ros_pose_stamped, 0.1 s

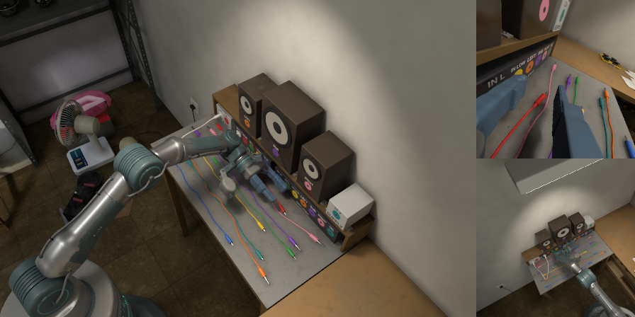R 748 131 65, 40 -84 -37, -88 -46 10, 47. Base. Camera 456 -517 1167, 16 60 -78, 95 -30 -3
pose: {position: {x: 0.7479, y: 0.1307, z: 0.0649}, orientation: {x: 0.723, y: -0.402, z: 0.457, w: 0.327}}
gripper: {position: 0.0468}
base: {forward: 0.0000, left: 0.0000, turn_left: 0.000}

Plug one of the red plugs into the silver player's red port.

pose: {position: {x: 0.7463, y: 0.1359, z: 0.0675}, orientation: {x: 0.697, y: -0.448, z: 0.464, w: 0.312}}
base: {forward: 0.0001, left: 0.0000, turn_left: 0.000}
